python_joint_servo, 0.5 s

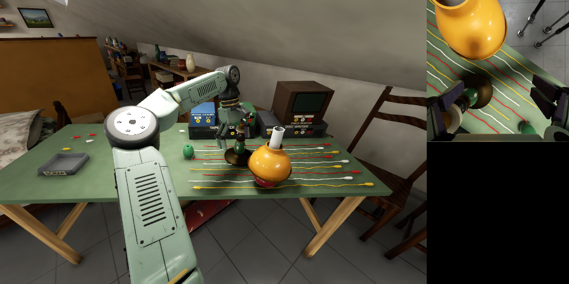R joints -31 115 92 73 49 98 102, 750 -122 941, -23 -16 -96, -54 84 -1, 120. Torso joints 561. Base. Camera 243 -5 1308, 81 -5 -58, -6 -100 0
arm.servo_j([-0.542, 2.004, 1.604, 1.282, 0.862, 1.715, 1.782])
arm.gripper.move(0.120)
torso.move(0.561)
base.move(0.000, 0.000, 0.000)

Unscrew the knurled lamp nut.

arm.servo_j([-0.170, 2.034, 1.656, 0.785, 1.163, 1.852, 2.512])
